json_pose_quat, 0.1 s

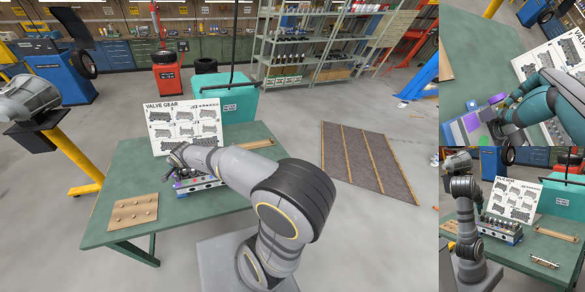R 420 228 142, 0 0 -100, 89 45 0, 2, tips 14 29 104, 13 49 105, 6 37 53. Base. Camera 19 139 652, 70 -18 -70, -24 -97 0
{"arm": {"position": [0.420, 0.228, 0.142], "rotation": [0.001, 0.525, 0.851, 0.000], "gripper": 0.002, "thumb": [0.014, 0.029, 0.104], "index": [0.013, 0.049, 0.105], "middle": [0.006, 0.037, 0.053]}, "base": [0.000, 0.000, 0.000]}

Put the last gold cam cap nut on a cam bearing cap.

{"arm": {"position": [0.419, 0.228, 0.139], "rotation": [-0.002, 0.614, 0.789, -0.002], "gripper": 0.000, "thumb": [0.016, 0.043, 0.099], "index": [0.015, 0.036, 0.100]}}
